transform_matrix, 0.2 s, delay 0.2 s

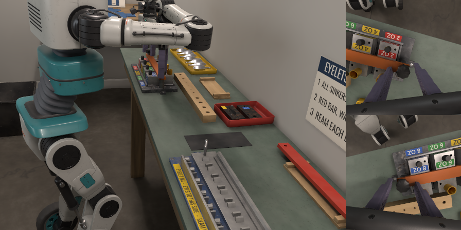R 388 -86 81, -1 0 -100, 64 77 -1, 57. L 484 202 80, 0 0 -100, -8 100 0, 56. Base. Camera -329 -1246 566, 50 74 -44, 84 -53 6
right matrix: -0.766 0.643 -0.006 0.388 0.643 0.766 -0.002 -0.086 0.004 -0.005 -1.000 0.081; gripper: 0.057
left matrix: -0.997 -0.082 0.004 0.484 -0.082 0.997 0.000 0.202 -0.004 -0.001 -1.000 0.080; gripper: 0.056
base: 0.000 0.000 0.000

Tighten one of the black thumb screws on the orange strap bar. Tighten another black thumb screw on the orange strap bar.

right matrix: -0.765 0.644 -0.006 0.383 0.644 0.765 -0.002 -0.087 0.003 -0.005 -1.000 0.122
left matrix: -0.997 -0.083 0.004 0.479 -0.083 0.997 0.001 0.206 -0.004 0.000 -1.000 0.124
